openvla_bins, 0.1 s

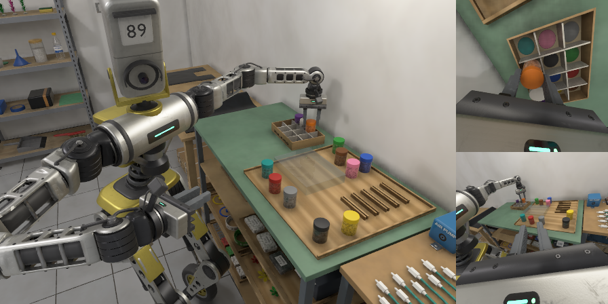R -61 93 701, 62 -27 74, 78 29 -55, 21. L 366 -133 1412, 5 86 51, -98 -7 21, 43. Base. Camera 705, -5 -86 -51

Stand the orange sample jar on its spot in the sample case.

128 128 128 128 128 128 48 128 131 130 128 128 128 88 128 128 128
